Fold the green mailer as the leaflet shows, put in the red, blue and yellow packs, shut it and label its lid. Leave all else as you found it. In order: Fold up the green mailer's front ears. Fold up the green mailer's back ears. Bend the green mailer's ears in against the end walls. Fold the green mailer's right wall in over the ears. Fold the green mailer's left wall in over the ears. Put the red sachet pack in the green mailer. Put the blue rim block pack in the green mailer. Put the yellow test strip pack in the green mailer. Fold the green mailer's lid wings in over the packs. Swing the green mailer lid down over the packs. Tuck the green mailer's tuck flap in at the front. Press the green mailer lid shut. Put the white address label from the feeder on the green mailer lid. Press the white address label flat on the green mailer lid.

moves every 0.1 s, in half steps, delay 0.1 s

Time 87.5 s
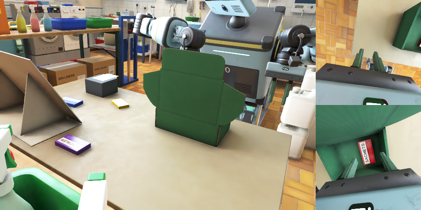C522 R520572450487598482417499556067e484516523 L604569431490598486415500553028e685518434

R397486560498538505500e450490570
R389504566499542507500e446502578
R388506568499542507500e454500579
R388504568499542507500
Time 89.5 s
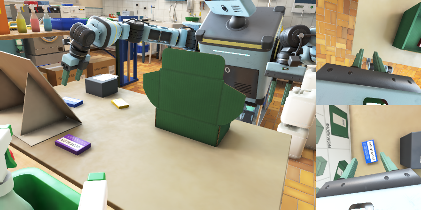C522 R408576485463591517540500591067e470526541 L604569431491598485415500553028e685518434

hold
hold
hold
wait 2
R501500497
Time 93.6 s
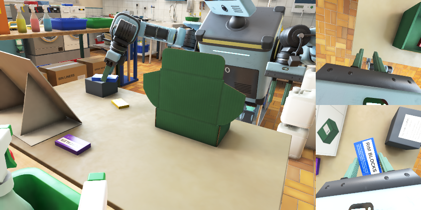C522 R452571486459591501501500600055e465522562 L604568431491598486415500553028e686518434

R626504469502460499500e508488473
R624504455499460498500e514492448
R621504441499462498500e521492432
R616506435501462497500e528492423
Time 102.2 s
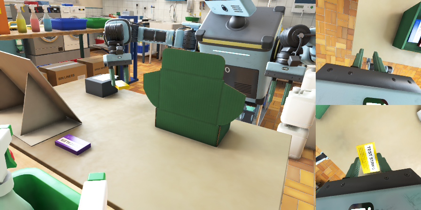C522 R462577488510598481413500450049e462531574 L603569431491598485415500553028e685518434

R605488435502544499500
R609498431502546499500e518478416
R609498431500546500500e526474408
R608498432500546500500e533476405
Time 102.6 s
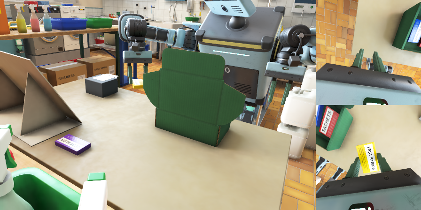C522 R487572471503598480401500484049e466524554 L603568431491598485415500553028e685518434

R608498433500546500500e542478401
R608498433500548500500e554476398
R608498433499548498500e565478398
R608498433499546498500e576478399
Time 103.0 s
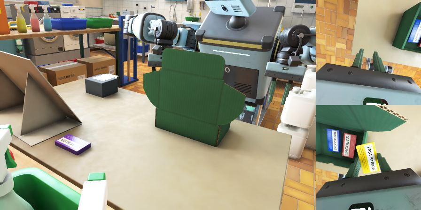C522 R510571456495598480402499519049e477519531 L604569431491599486415500553028e685518434

R605496435500544500500
R587498445500538500500
R567500458500530500500
R536498478499516498500
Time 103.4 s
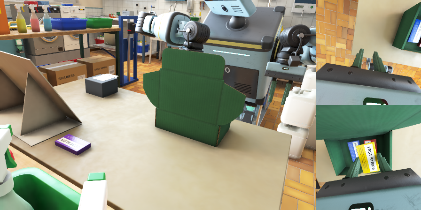C522 R529571443490598482411499545049e490517516 L604569431491598485415500553028e685518434

hold
R500500500
hold
hold
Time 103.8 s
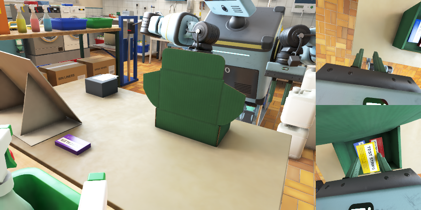C522 R533570440489598482414500552049e495517512 L603569431491598485415500553028e685518434

hold
R498530501
R500560500
R500584500e497536493
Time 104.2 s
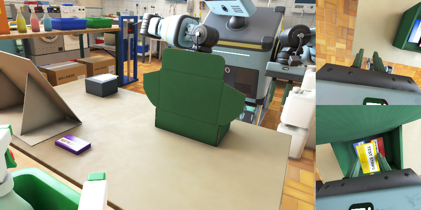C522 R533577440489598482414500552049e494520512 L604568431490598485415500553028e685518434

R500590500e499536492
R500584500
R500566500
R500538500
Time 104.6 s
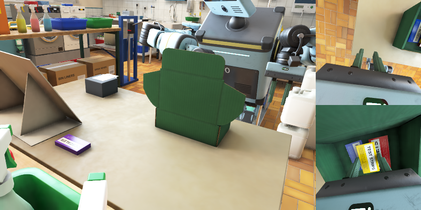C522 R533595440489598482414500551049e493528510 L604569431490598486415500553028e685518434

R500516500500502500510
hold
R500502500500500500500
R500500500
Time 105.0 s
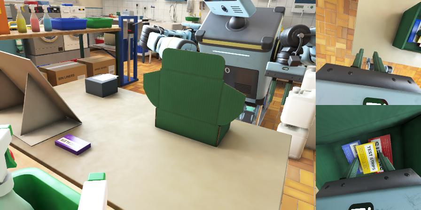C522 R533597440489598482414500552059e494530510 L604569431491598485415500553028e685518434

hold
hold
R500472500 L485484491500518500497
R500440500 L467466484499540498500
R500410500e501452508 L449448474499560498500
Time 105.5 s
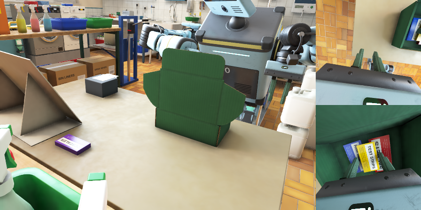C522 R533590440489598482414500552059e493527511 L600565429489598487423500564025e683517434

R496392502 L438438468502574499500
R483390512494494502500 L432432464502580499500
R465406526488490503500e464450548 L429436463499582498500e429478487
R439438546479484502500e432468580 L426446456499584498500e421480489
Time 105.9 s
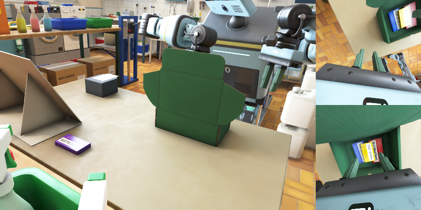C522 R530568443489597477413501549059e490515517 L586551422484599495471500596025e669513431

R418470562474476505500e409496607 L425456448499582498500e410488489
R413490566474474505500e408514619 L424470441500576500500e403496492
R420494563473476503500e422522621 L427484438500572500500e396502497
R420492561473476503500e431532632 L438490442500562500500e401502504
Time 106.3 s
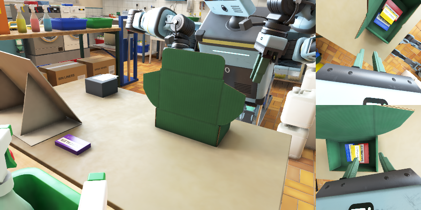C522 R513563457491590457405506531059e472517542 L569544410485599505529499596025e648511430

R413490562471474504500e442538647 L451494452499548498500
R403490542467472505500 L469496470497530499500
R394490513463468505500
R394490476461468506500 L500500496498502501500
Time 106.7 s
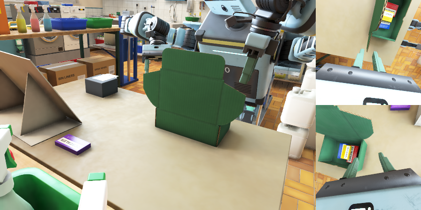C522 R495562466498578438401507511059e464523566 L562543404487599509551499586025e635511432

R397490449461470506500
R413494444467474505500
R432496453476480504500e498518496
R459496472484488503500e499508494
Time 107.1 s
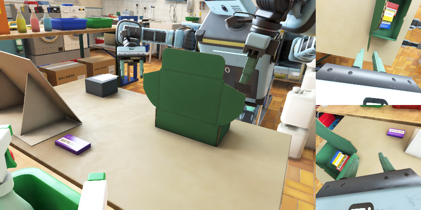C522 R473560457511559420401502487059e462533577 L562543403487599508552500586025e635511432

R484496489e500500496 L502500499
R499498498
hold
hold
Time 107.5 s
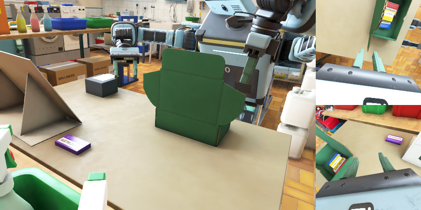C522 R471560456512557419401500485059e462533577 L562543403487599508551500586025e635511432

hold
R513500475500498500500 L496524506
R525502448 L494548511
R529504437 L495560509
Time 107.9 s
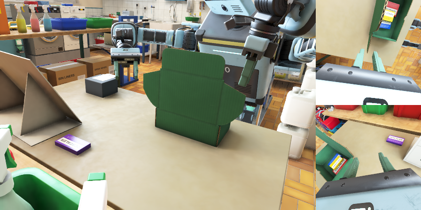C522 R473560450513557419401500484059e462533571 L562548405487599508551500586025e636514430

R527504442 L493552505500500500475
R521502463 L495536504
R514500483 L498520505500498500500
R507498497 L502508510500480500500
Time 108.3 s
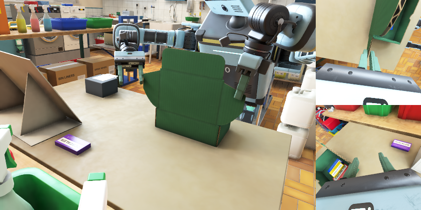C522 R477561441513557419401500484059e463533563 L561556405487599508551500586003e637518429

L505506517500460500500e526490500
L504506529500436500500e532474504
L503506538500418500500e528474503
R506500499 L496506541500408500500e519480505
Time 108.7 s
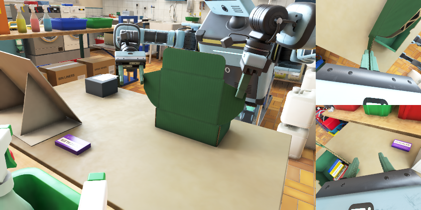C522 R478561441513557419401500484059e463533562 L562556410484599501509501600002e645514429

R512500502 L490504542502408499500e503478507
R518500505 L483504540502406499500e487474510
R522500510500498500500 L477504538502404499500e475472513
R527500517500494500500 L473504533500406500500e463470516
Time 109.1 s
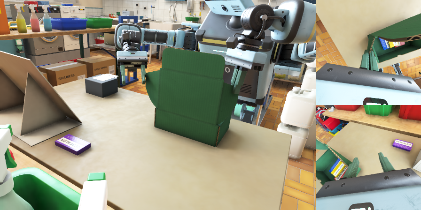C522 R480561443513557419401500484058e463533563 L560556419487599491441500581002e643508431

R532500519500490500500 L470504526500414500500e453476516
R538500518500488500500e500494509 L474504520502432499500e458484514
R542502517502484499500 L485502511502464499500
R542500510500478500500
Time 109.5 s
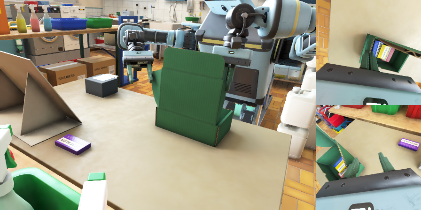C522 R488561446521557421403500475059e463532565 L555556423492599485410499544002e636504434

R539500500500468500500
R537500490500460500500
R540500481500450500500
R543500475500442500500 L500502500
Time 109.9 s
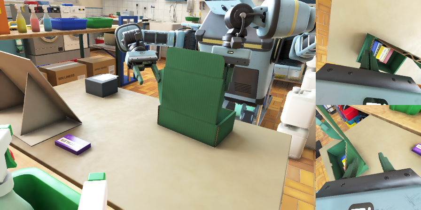C522 R496561445542558430415500448058e464537559 L555556423492599486410499543002e636505434

R549500468500436500500e528524405
R550500470497440499500e534514402
R549496481497456499500
R539496490500472500492
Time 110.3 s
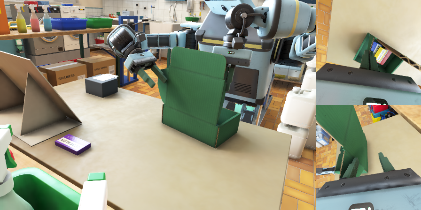C522 R505560439568557454444500417059e469540541 L555556422492599486410499544002e636505434

R532496488
R530500478500498500481
R526500474
R519500472500502500491
